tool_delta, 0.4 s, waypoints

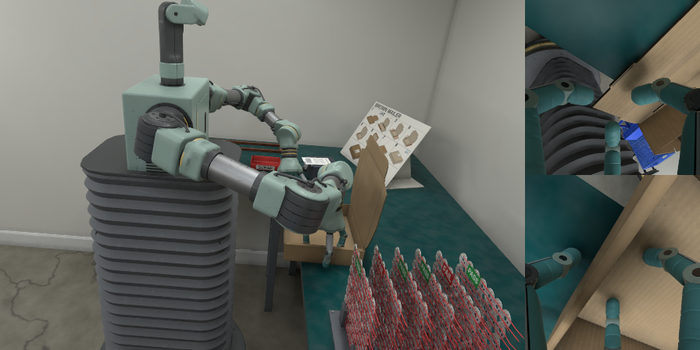R 221 643 923, 0 100 -3, 4 3 100, 75, tips 0 -46 147, 39 22 146, -39 23 146. L 150 654 1280, 9 89 -45, 94 -22 -26, 44, tips 0 30 132, 26 -15 133, -26 -15 133. Base. Camera 661, 3 41 91, 100 -7 0

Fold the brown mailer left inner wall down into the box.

R500499510502500501505t500500500i501507502m496497501 L480505518500500500500t500500500i500500500m500500500 B500500500
